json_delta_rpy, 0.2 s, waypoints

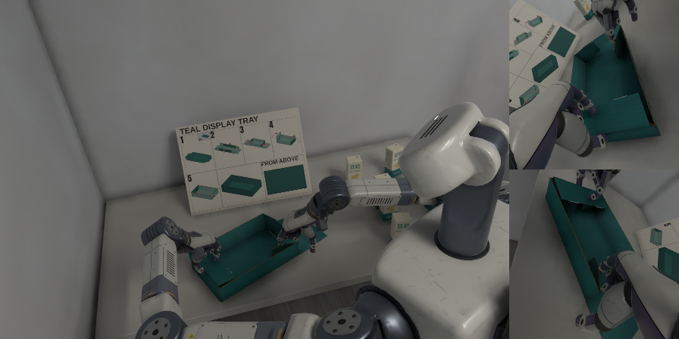R 541 -62 45, 1 1 -100, 79 62 1, 49, tips 15 3 124, 15 91 125, 6 44 74, -10 40 66, -21 39 60. L 639 175 68, 2 -3 -100, -27 96 -4, 21, tips 14 -21 124, 16 -70 124, 6 -45 63, -10 -43 56, -22 -42 51. Base. Camera -222 536 987, 70 -45 -56, -60 -80 -11

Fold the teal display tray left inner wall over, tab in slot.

{"right": {"position": {"x": 19.3, "y": -27.5, "z": 2.2}, "rotation": {"roll": -0.1, "pitch": 0.3, "yaw": 0.0}, "grip": 0.35, "thumb": {"thumb_x": 0.0, "thumb_y": 11.4, "thumb_z": -11.2}, "index": {"index_x": 0.0, "index_y": -11.0, "index_z": -12.6}, "middle": {"middle_x": 0.0, "middle_y": 0.0, "middle_z": 0.1}, "ring": {"ring_x": 0.0, "ring_y": 0.0, "ring_z": 0.1}, "little": {"little_x": 0.4, "little_y": -0.1, "little_z": -0.7}}, "left": {"position": {"x": 0.2, "y": 4.4, "z": -23.8}, "rotation": {"roll": 1.8, "pitch": 1.2, "yaw": 0.1}, "grip": 0.07, "thumb": {"thumb_x": 2.2, "thumb_y": -11.6, "thumb_z": -2.0}, "index": {"index_x": 0.3, "index_y": 6.2, "index_z": 0.2}, "middle": {"middle_x": 0.0, "middle_y": 0.3, "middle_z": 0.6}, "ring": {"ring_x": -0.1, "ring_y": -0.2, "ring_z": -0.3}, "little": {"little_x": 0.4, "little_y": 0.0, "little_z": 0.1}}}
